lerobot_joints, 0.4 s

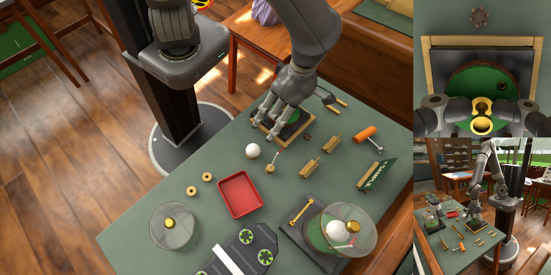R joints 43 18 55 128 -35 51 111, 460 43 914, 0 0 -100, -15 -99 0, 18, tips 0 -22 157, 30 101 174, 0 20 159, -30 95 176. Torso joints 702. Base. Camera 582 -382 1501, -37 31 -88, 74 66 -8
{"j1.pos": 43.4, "j2.pos": 17.9, "j3.pos": 54.6, "j4.pos": 127.6, "j5.pos": -34.6, "j6.pos": 50.8, "j7.pos": 110.5, "grip.pos": 12, "thumb_x.pos": 0.0, "thumb_y.pos": -22.2, "thumb_z.pos": 156.5, "index_x.pos": 30.3, "index_y.pos": 101.2, "index_z.pos": 174.4, "middle_x.pos": 0.0, "middle_y.pos": 19.6, "middle_z.pos": 159.0, "ring_x.pos": -30.3, "ring_y.pos": 94.8, "ring_z.pos": 176.5, "t1.pos": 701.9, "forward.pos": 0.0, "left.pos": 0.0, "turn_left.pos": 0.0}

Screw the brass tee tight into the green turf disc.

{"j1.pos": 43.2, "j2.pos": 18.0, "j3.pos": 54.5, "j4.pos": 127.5, "j5.pos": -34.7, "j6.pos": 51.1, "j7.pos": 110.7, "grip.pos": 2, "thumb_x.pos": 0.0, "thumb_y.pos": -7.5, "thumb_z.pos": 148.9, "index_x.pos": 30.3, "index_y.pos": 107.2, "index_z.pos": 169.8, "middle_x.pos": 0.0, "middle_y.pos": -7.4, "middle_z.pos": 142.6, "ring_x.pos": -30.3, "ring_y.pos": 94.4, "ring_z.pos": 176.6, "t1.pos": 701.7, "forward.pos": 0.0, "left.pos": 0.0, "turn_left.pos": 0.0}
